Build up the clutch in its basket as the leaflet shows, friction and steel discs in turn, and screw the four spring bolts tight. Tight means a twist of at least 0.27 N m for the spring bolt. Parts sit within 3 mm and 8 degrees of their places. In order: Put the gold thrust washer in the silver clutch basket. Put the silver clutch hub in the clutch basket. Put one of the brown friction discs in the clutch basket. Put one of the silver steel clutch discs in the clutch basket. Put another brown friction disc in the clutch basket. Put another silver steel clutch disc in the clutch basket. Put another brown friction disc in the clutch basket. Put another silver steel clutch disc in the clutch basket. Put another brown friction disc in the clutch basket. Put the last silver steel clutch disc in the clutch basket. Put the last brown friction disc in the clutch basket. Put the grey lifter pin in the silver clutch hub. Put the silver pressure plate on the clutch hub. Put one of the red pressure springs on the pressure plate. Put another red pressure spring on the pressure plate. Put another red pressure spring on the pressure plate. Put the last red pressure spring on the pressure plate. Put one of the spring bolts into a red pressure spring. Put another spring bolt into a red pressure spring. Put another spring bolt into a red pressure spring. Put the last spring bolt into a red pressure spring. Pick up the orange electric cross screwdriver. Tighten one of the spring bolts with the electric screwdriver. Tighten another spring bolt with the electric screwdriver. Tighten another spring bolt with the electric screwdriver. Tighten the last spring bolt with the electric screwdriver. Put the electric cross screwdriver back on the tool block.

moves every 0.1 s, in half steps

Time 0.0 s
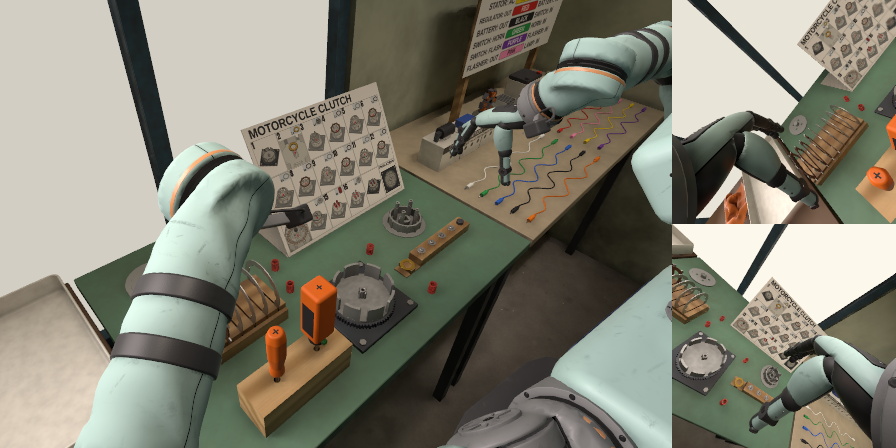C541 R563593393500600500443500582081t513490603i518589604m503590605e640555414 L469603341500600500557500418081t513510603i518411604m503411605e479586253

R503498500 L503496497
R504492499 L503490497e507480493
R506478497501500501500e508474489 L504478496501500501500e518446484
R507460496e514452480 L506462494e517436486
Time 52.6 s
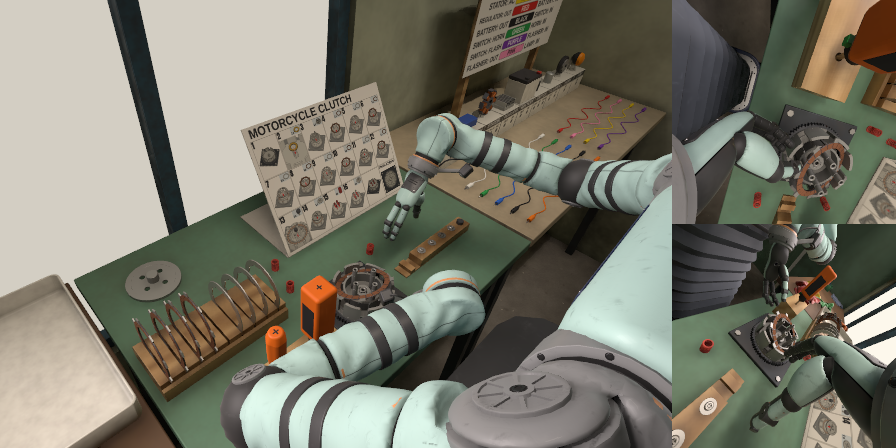C541 R547653424500600500434500425081t512490604i518588604m504589605e628618419 L532658372466536587493407536021t513476604i519446605m505439606e487622305

R500496497 L507464475m501507499
hold
L502494499
hold
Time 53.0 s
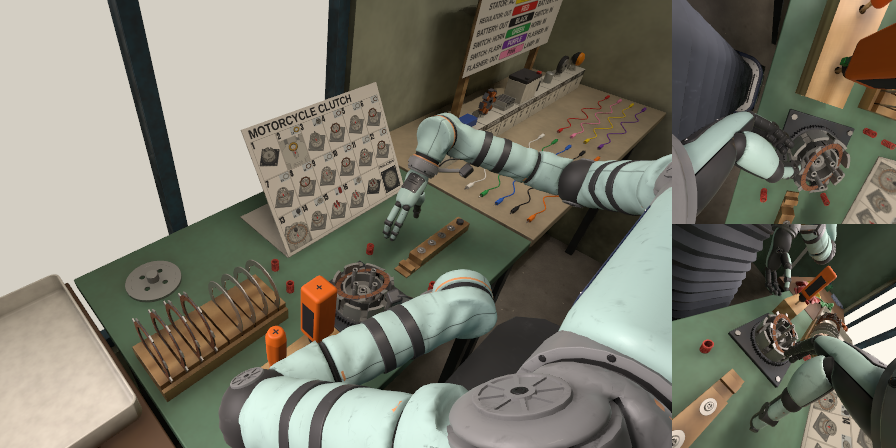C541 R547652424500600500434500425081t512490604i518588604m504589605e628618419 L533653368465536586493407536018t513476604i519446605m506445605e487622305

hold
L490490500498490491500
L476482505497480482500
L466476511495470476500e490494493
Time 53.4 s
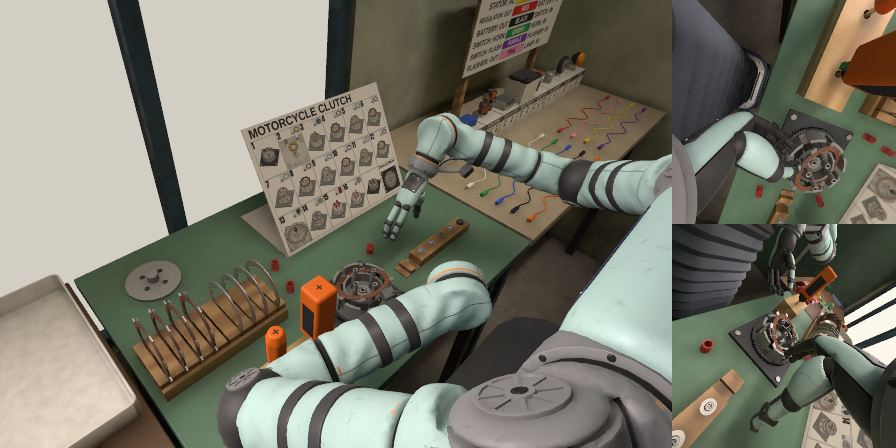C541 R547652424500600500434500425081t512490604i518588604m504589605e628618419 L531651369461540583484408537018t513476604i519446605m506445605e486622305

L459470515496462471500
L455468516495458469500
L456468515493458468500
L459472515495460466500
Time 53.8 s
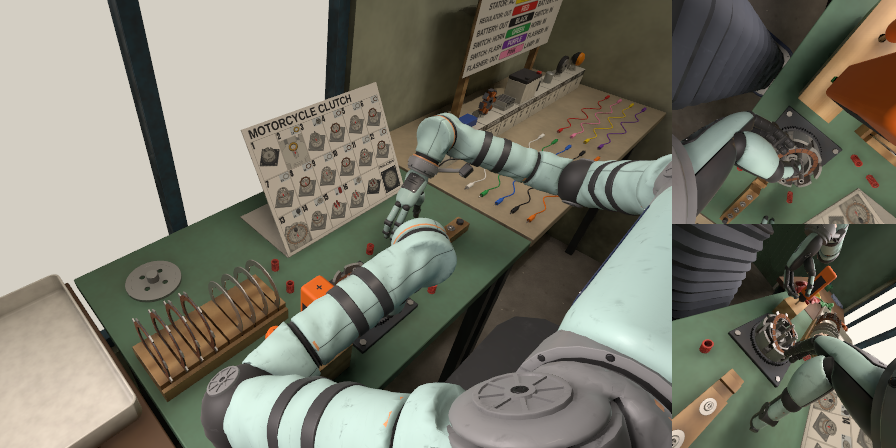C541 R547652424500600500434500425081t512490604i518588604m504589605e628618419 L521646372449554567452418531018t513476604i519446605m506445605e483618304

L460474517496460468500
L462476516495458469500e489488498
L465480513495460469500
L470482513496460468500
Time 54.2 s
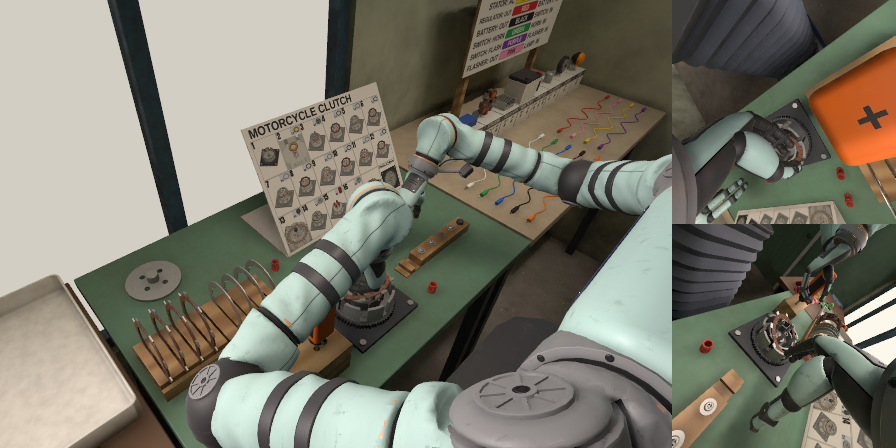C541 R547652424500600500434500425081t512490604i518588604m504589605e628618419 L512641375447570547426434515018t513476604i519446605m506445605e480614304

L471484514495458466500
L469488515493460468500
L466492515495460469500
L459494515495458469500
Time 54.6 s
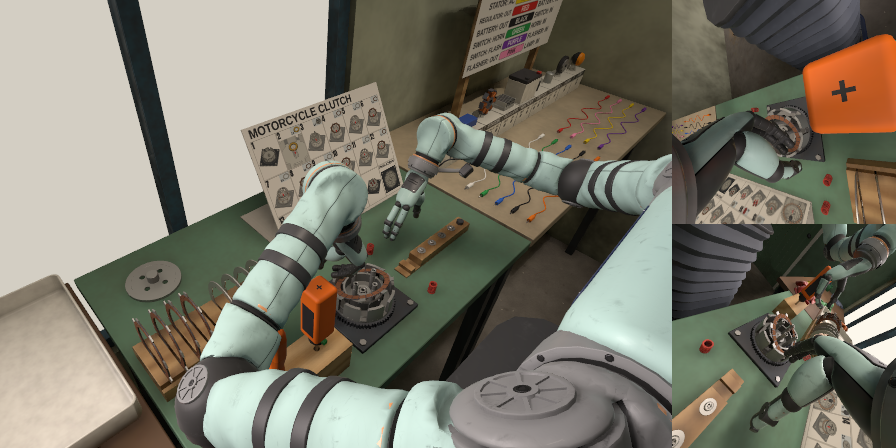C541 R547652424500600500434500425081t512490604i518588604m504589605e628618419 L505640378455585528411455491018t513476604i519446605m506445605e478612303

L453498517496458468500e501506494
L447502519496460468500e505508496
L441504521495460469500e503502500
L437506522495460469500
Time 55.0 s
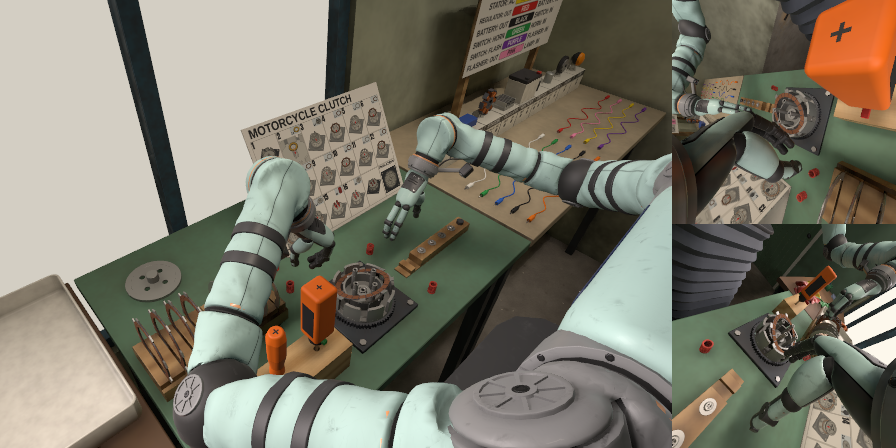C541 R547652424500600500434500425081t512490604i518588604m504589605e628617419 L494641383471595511410477463018t513476604i519446605m506445605e478613302

L432510523496460468500
L431510524496458468500
L432510523494460472500
L452508516496472481500
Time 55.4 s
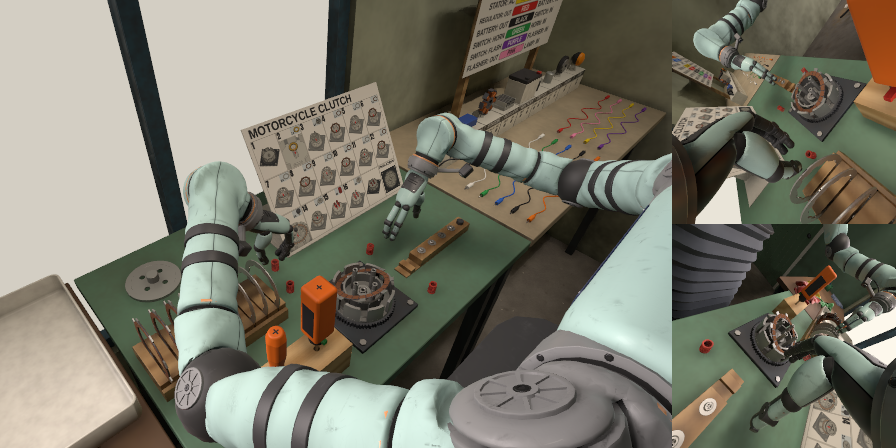C541 R547652424500600500434500425081t512490604i518588604m504589605e628618419 L479644388494600501422496437018t513476604i519446605m506445605e478611305

L473504507499484488500
L487498502502492496500
L496498501500496500500
L499498498
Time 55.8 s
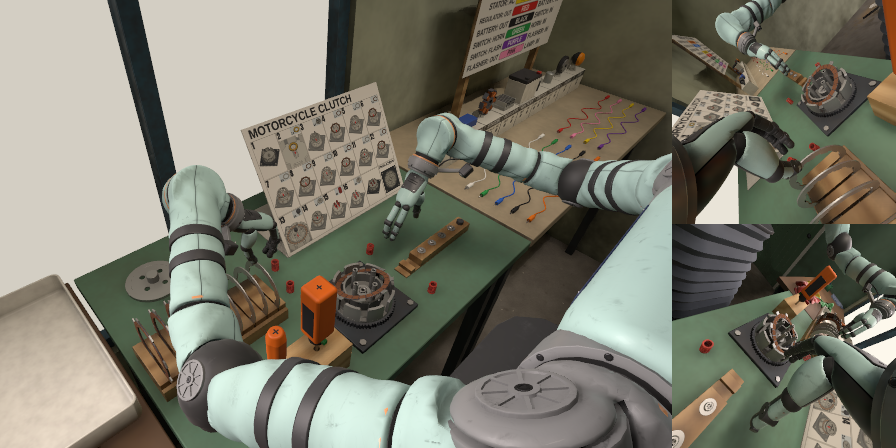C541 R547652424500600500434500425081t512490604i518588604m504589605e628618419 L475645389500600500428500431018t513476604i519446605m506445605e478610307

hold
hold
hold
Ri499500500m500494500
Ri498500500m500478496
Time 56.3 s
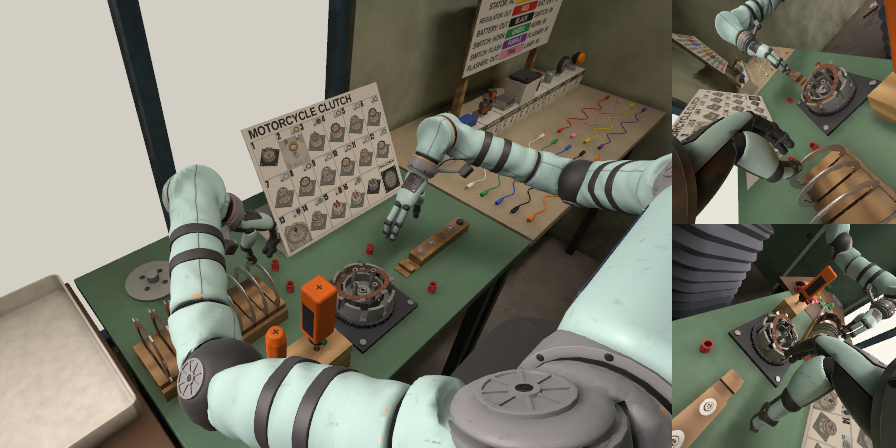C541 R547652424500600500434500425081t512490604i517589604m504586605e628618419 L475645389500600500428500431018t513476604i519446605m506445605e478610307

Rt500499500i496500500m500457480
Rm501455462
Ri497500500m502471465
hold
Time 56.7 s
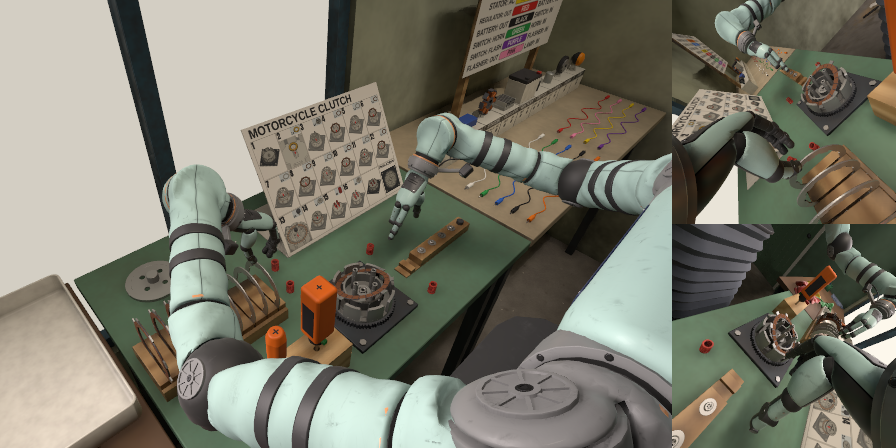C541 R547652424500600500434500425061t512490603i513589604m505538569e628618419 L475645389500600500428500431018t513476604i519446605m506445605e478610307

hold
Rm500499495
R498496494t500502501i500498501
R489496476498502501500
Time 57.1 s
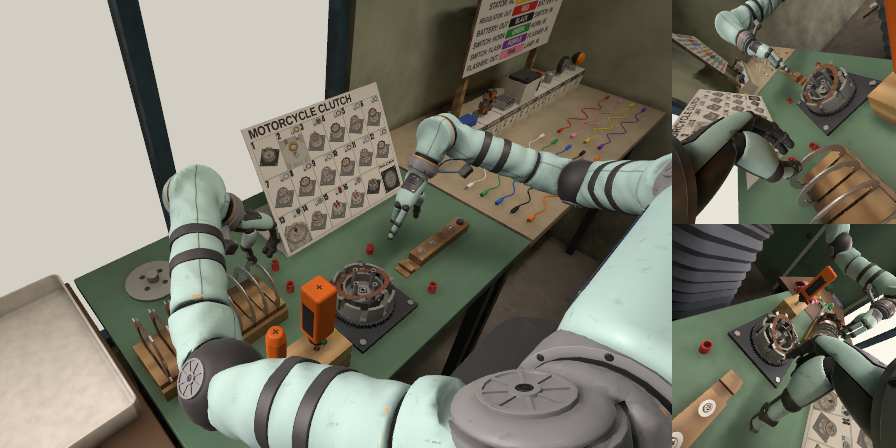C541 R546652423500600500434500425060t512490603i513588604m505536563e628618419 L475645389500600500428500431018t513476604i519446605m506445605e478610307

R480496453497502502500
R470496430495504504500
R463496413495506506500e477542469
R460496405493504508500e473544463
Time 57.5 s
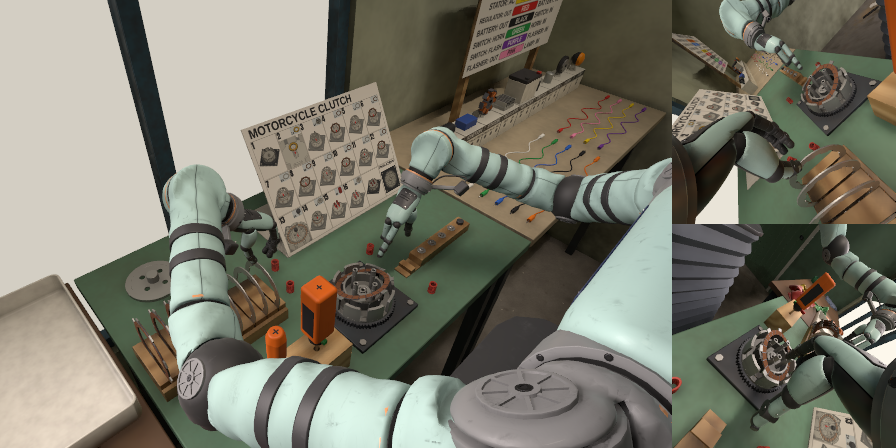C541 R539652406496600496432495427058t513492604i513587605m505536563e625624414 L475645389500600500428500431018t513476604i519446605m506445605e478610307

R459496404492504506500e468540464
R457494405493504508500
R460496405492504509500
R458496407492506509500
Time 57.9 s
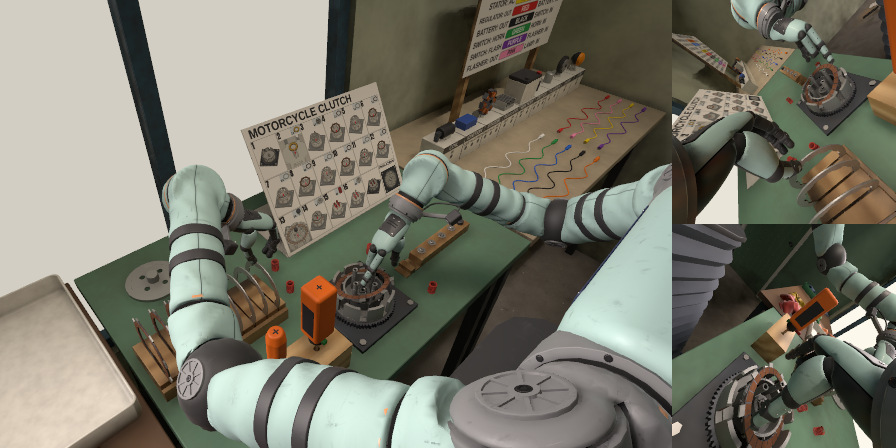C541 R529652385491599491430487430058t513492604i513587605m505536563e618632406 L475645389500600500428500431018t513476604i519446605m506445605e478610307

R462500411492506506500
R476514441
R491530474
R500528493500500503500
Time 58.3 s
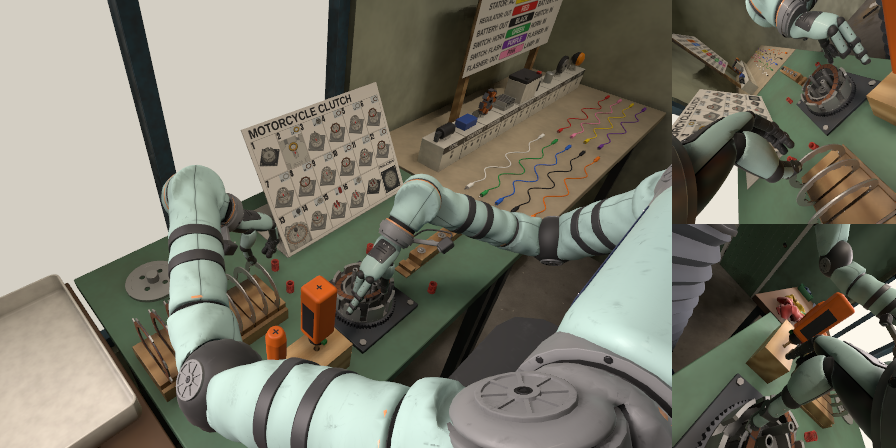C541 R524656375489599488429484432057t513492604i513587605m505536563e613637399 L475645389500600500428500431018t513476604i519446605m506445605e478610307

R502516499
R503512500
R502512499
R502512499
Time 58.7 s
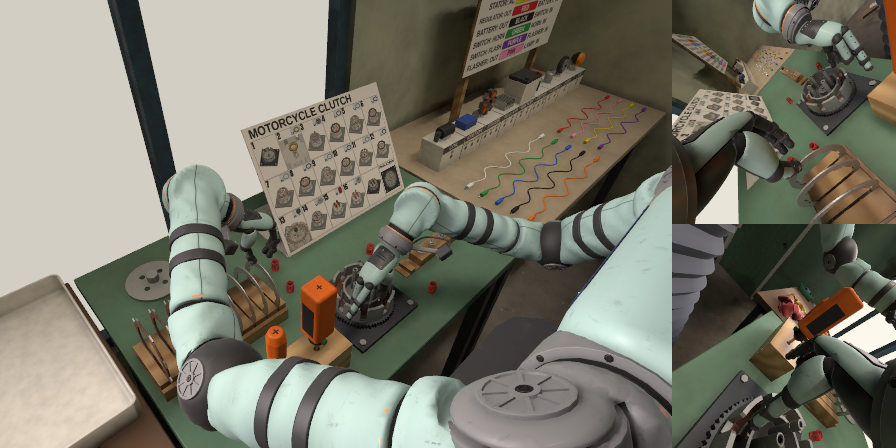C541 R524660375488599488429483432057t513492604i513587605m505536563e615639397 L475645389500600500428500431018t513476604i519446605m506445605e478610307

R502512499
R502512499
R502510499
R502498499
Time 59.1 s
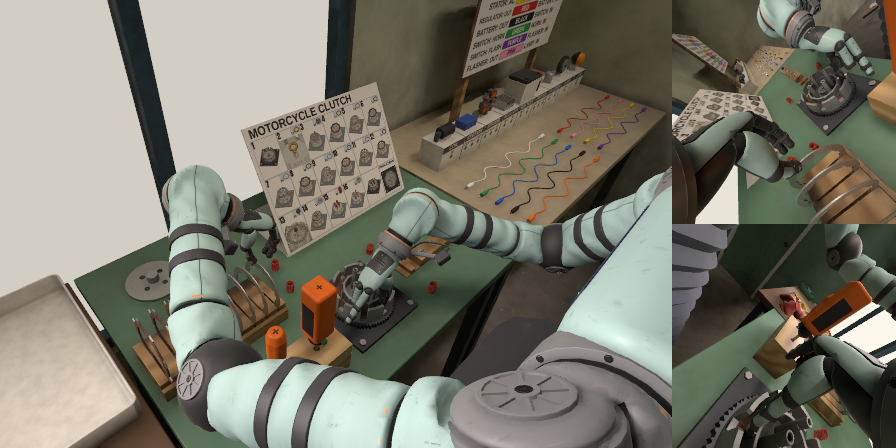C541 R524663375488599488429483432057t513492604i513587605m505536563e615640396 L475645389500600500428500431018t513476604i519446605m506445605e478610307

R502482499
R502466499
R502454499
R502456499
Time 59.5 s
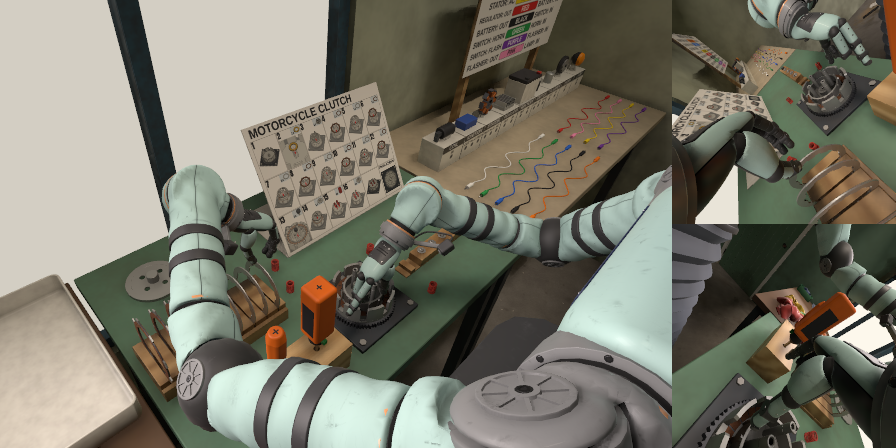C541 R524655375488599488429483432057t513492604i513587605m505536563e614638398 L475645389500600500428500431018t513476604i519446605m506445605e478610307

R502466499
R502478499
R502488499
R502494499
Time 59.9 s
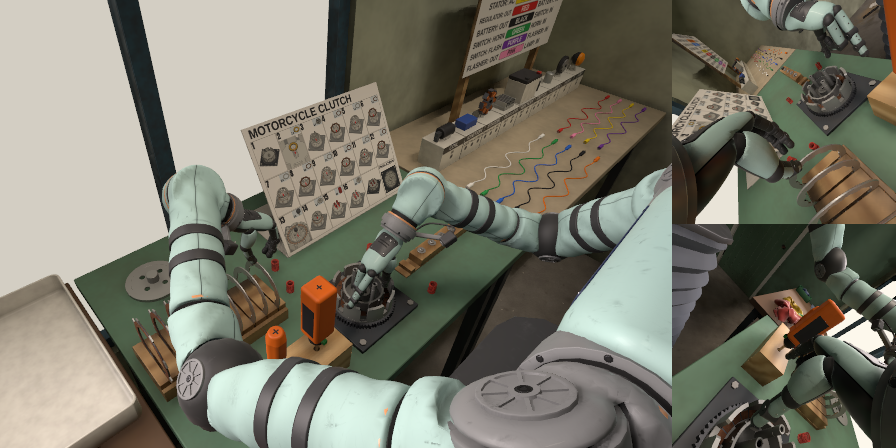C541 R524651375488599488429483432057t513492604i513587605m505536563e613636400 L475645389500600500428500431018t513476604i519446605m506445605e478610307

hold
hold
L503508500
L501520502
L500524500
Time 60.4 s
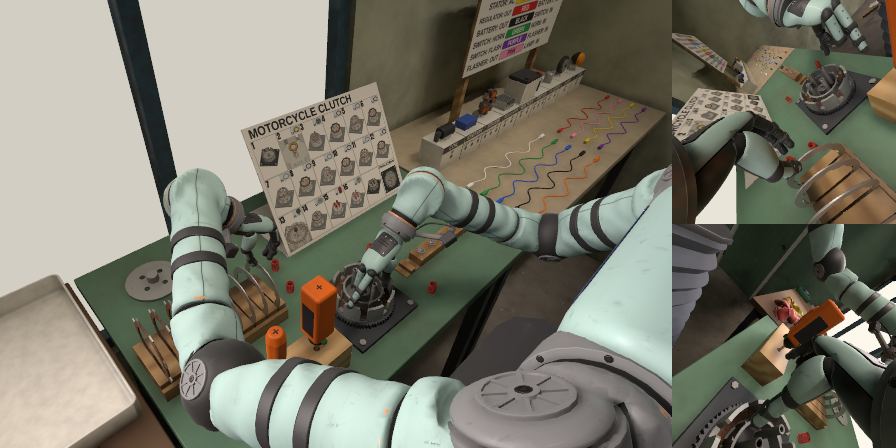C541 R524651375488599488429483432057t513492604i513587605m505536563e613636400 L475647390500600500428500431018t513476604i519446605m506445605e479611307

L502524499501500502500
L502518499
L503510498
L503504498
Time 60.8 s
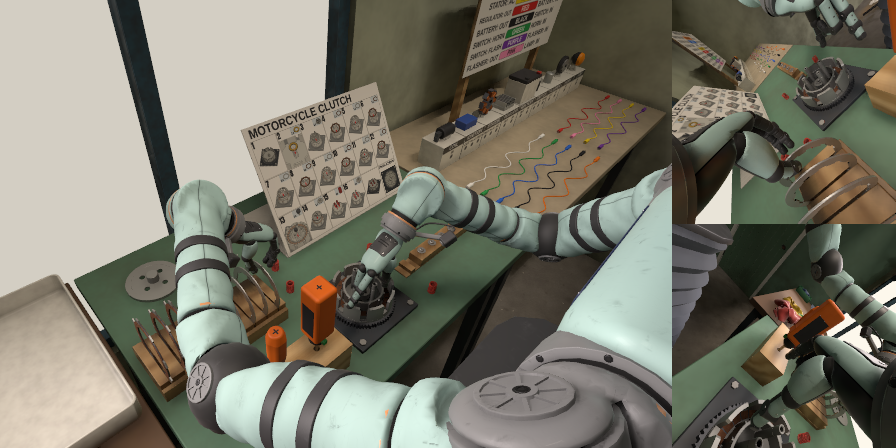C541 R524652375488599488429483432057t513492604i513587605m505536563e613636400 L475652390500600500428500431018t513476604i519446605m506445605e480613307

hold
hold
hold
Lt500496500i501505500m500505500
hold
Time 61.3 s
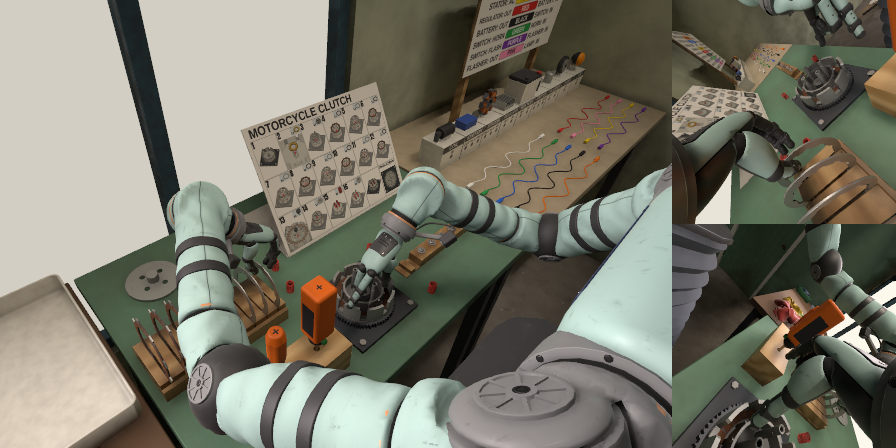C541 R524652375488599488429483432057t513492604i513587605m505536563e613636400 L475652390500600500428500431014t513474604i520448606m506448605e481613307

Lt500496500i500506500m500505500
Lt500496500i500506500m500505500
Lt500496500i500506500m500505500
Lt500496500i500506500m500505500
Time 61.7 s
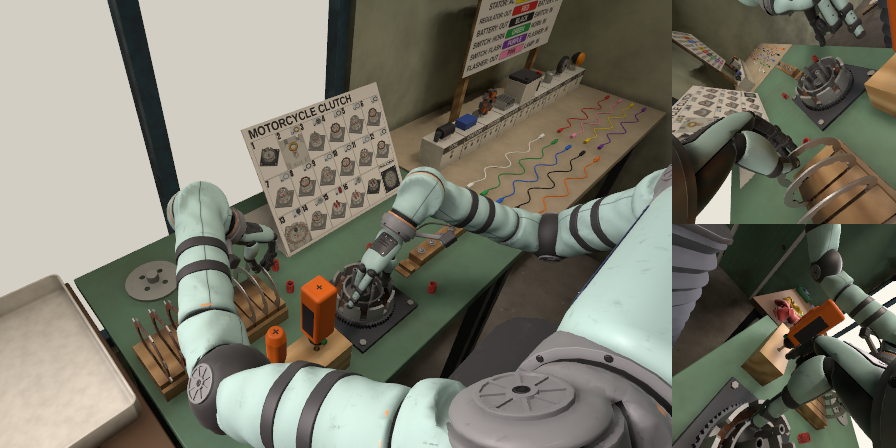C541 R524652375488599488429483432057t513492604i513587605m505536563e613636400 L475652390500600500428500431003t513470605i520455606m506454605e481613307

Lt500495500m500505500
Lt500495500
Lt500497499i499504499m499502499
Lt501491496i498506497m499504497
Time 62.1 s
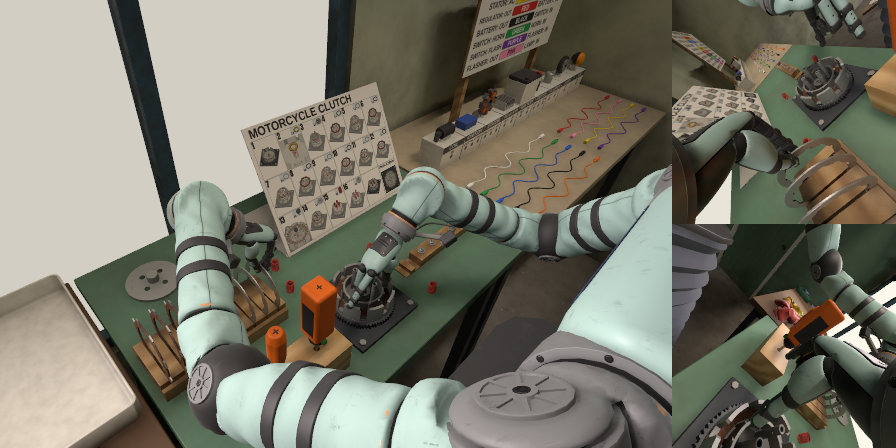C541 R524652375488599488429483432057t513492604i513587605m505536563e613636400 L475652390500600500428500431000t513468605i520457606m506456606e481613307

Lt501485493i497509496m499506495
Lt502483493m499507496
L500490497
L500478497t502485494
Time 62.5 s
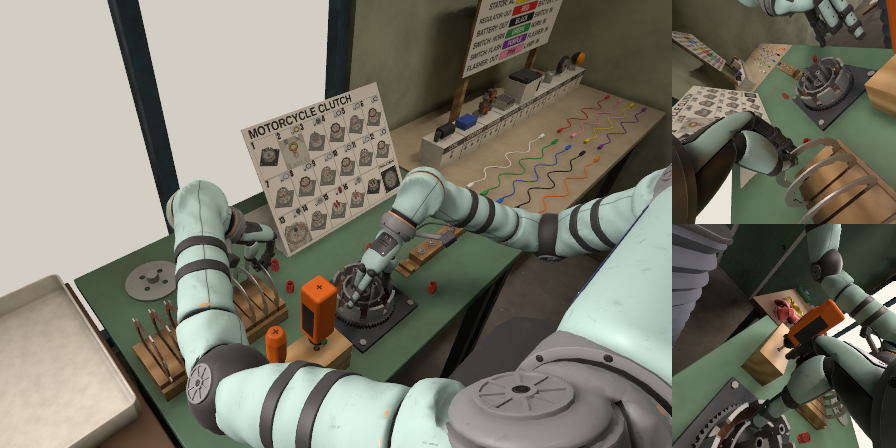C541 R524652375488599488429483432057t513492604i513587605m505536563e613636400 L475651390500600500428500431000t513467604i520458605m505457604e480613307

L502466499
L503454498m500506497
L503458498
L502478499
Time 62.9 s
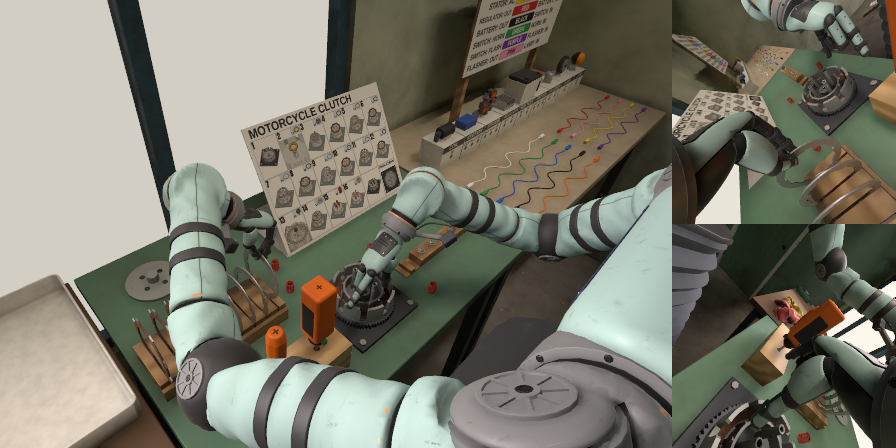C541 R524651375488599488429483432057t513492604i513587605m505536563e613636400 L475644390499600500428500431000t513467604i520458605m505457605e478610307

hold
hold
R504482505 L508494494502508506500
R509472516502500499500 L517490490506516515500
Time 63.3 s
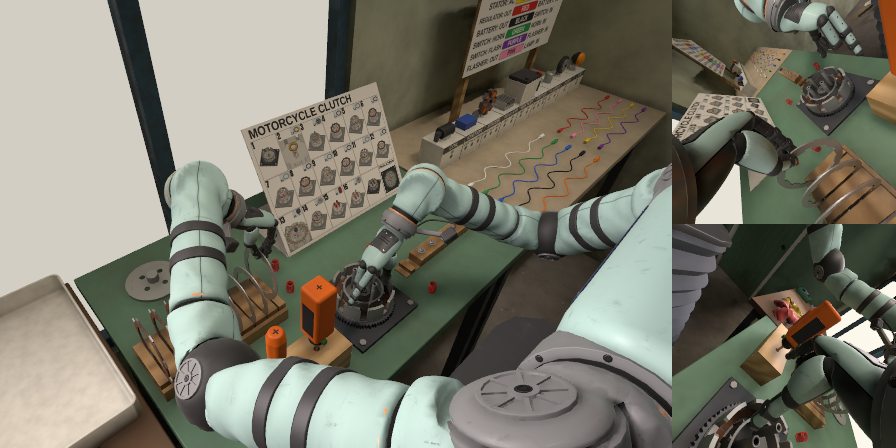C541 R525649376488599488429483432057t513492604i513587605m505536563e613636401 L476643389496600502425498434000t513467604i520458605m505457605e478609307

R526484548504498495500 L525492484509524526500
R539498580505496494500 L533496481509532533500
R545506594507494492500e535470537 L537498480509534536500
R545508598508494494500e531468535 L539498481509534536500
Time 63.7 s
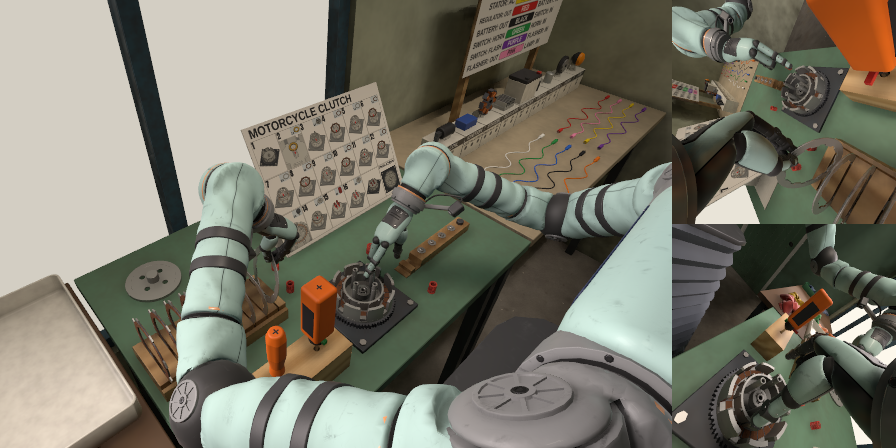C541 R533650394493599492430489429057t513492604i513587605m505536563e618630408 L482643386472595513414482452000t513467604i520458605m505457605e477612302

R544506597508496494500e531466535 L543498483511536534500
R545506594508496491500e526462535 L546496486511536534500
R545506594508494491500e522460533 L551494485510536537500
R542506591507494492500 L555492487510536537500e510516500
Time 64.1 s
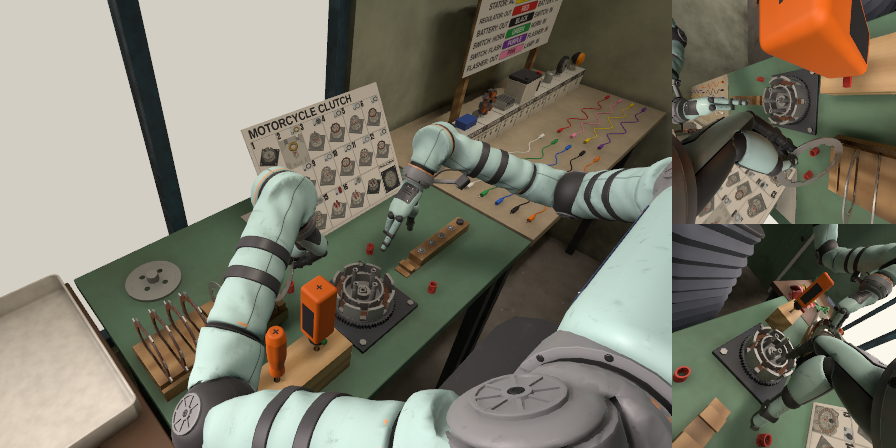C541 R543652416498600498433497426057t513492604i513587605m505536563e625622416 L492642383453583531412459474000t513467604i520458605m505457605e478615299

R532504566506498495500 L557490490509536536500e512514506
R519500536505500496500 L557490493509534536500
R509498516 L556490491509534536500
R504498505502498499500 L556492491511536534500
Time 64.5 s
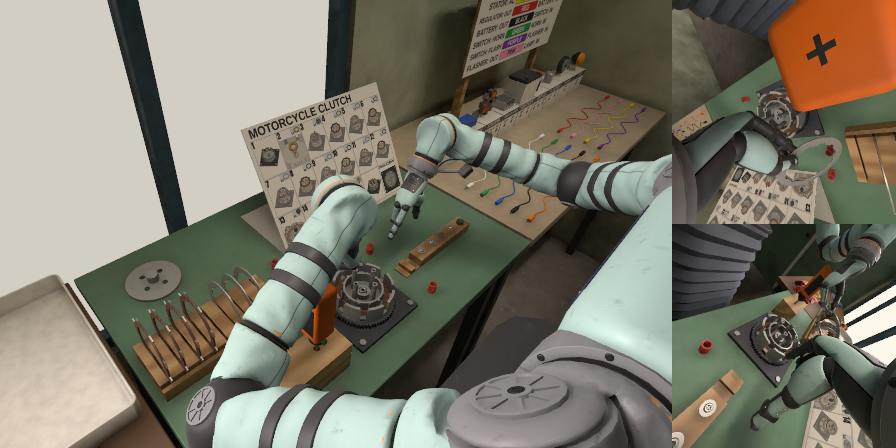C541 R547653424500600500434500425057t513492604i513587605m505536563e627618419 L504640383443565551423437493000t513467604i520458605m505457605e480618300

L556492491511536534500
L554494490509536536500
L550496490509536536500
L548500492509534536500
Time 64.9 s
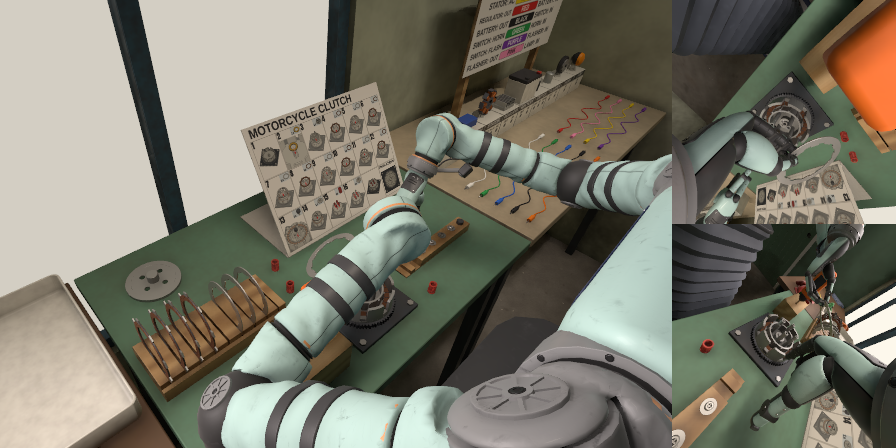C541 R547653424500600500434500425057t513492604i513587605m505536563e627618419 L516639382445544571443418507000t513467604i520458605m505457605e483619303

L543508491509534536500e514516502
L534514489509536536500
L528520487511536534500
L524526485511536534500
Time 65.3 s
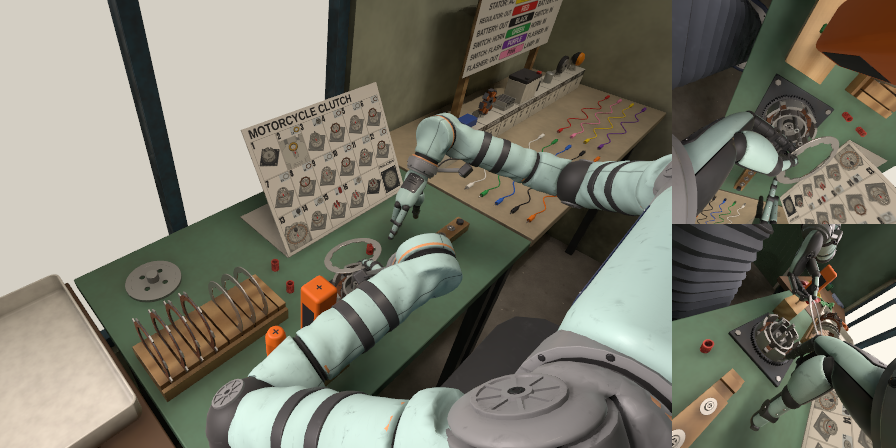C541 R547653424500600500434500425057t513492604i513587605m505536563e627618419 L524642381457525587471405512000t513467604i520458605m505457605e485622302

L520528487509536536500
L519532489509534536500t501485494i498508497
L513542490506526525500
L507548492505516514500
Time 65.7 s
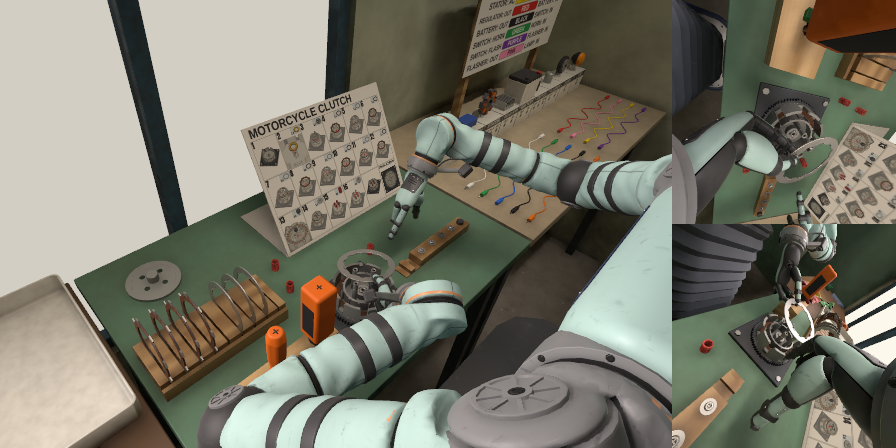C541 R547653424500600500434500425057t513492604i513587605m505536563e627618419 L528651379474511596496401511000t513467604i520458606m505457605e483621299

L502542496502508506500
L502530496
L500516497
L500506497
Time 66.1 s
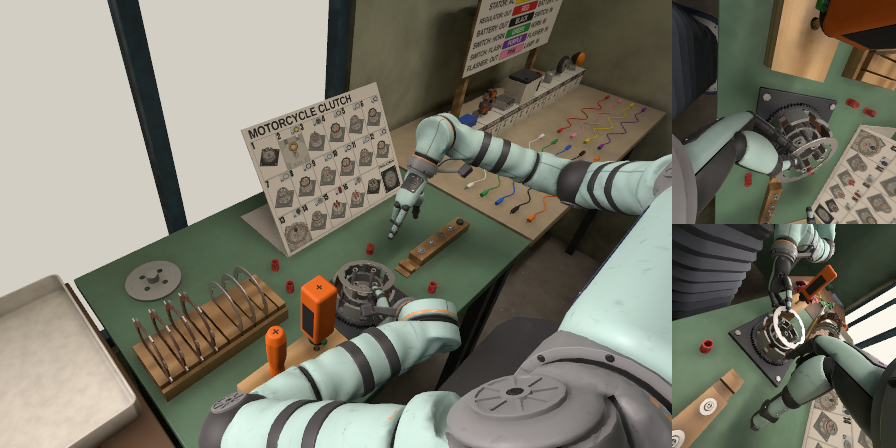C541 R547653424500600500434500425057t513492604i513587605m505536563e627618419 L528657379476511596498401510000t512467604i520458605m505457605e483623298

hold
hold
hold
hold
